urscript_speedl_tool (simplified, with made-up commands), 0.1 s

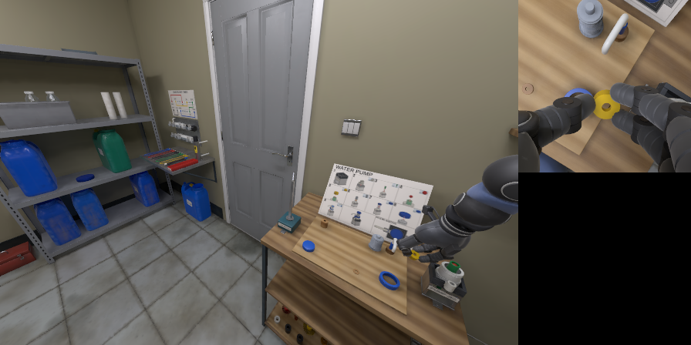R 509 481 402, 9 94 34, 99 -3 -17, 15, tips 0 -21 176, 15 15 177, -15 18 178. Base. Camera 640, 0 42 91, 100 1 0

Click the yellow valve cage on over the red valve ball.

speedl(in_tool([-0.047, 0.192, -0.082, -0.03, -0.02, 0.02]), a=5)
rq_move(254)
set_thumb([0.000, 0.000, 0.000])
set_index([0.000, 0.000, 0.000])
set_middle([0.000, 0.000, 0.000])
set_base([0.000, 0.000, 0.00])
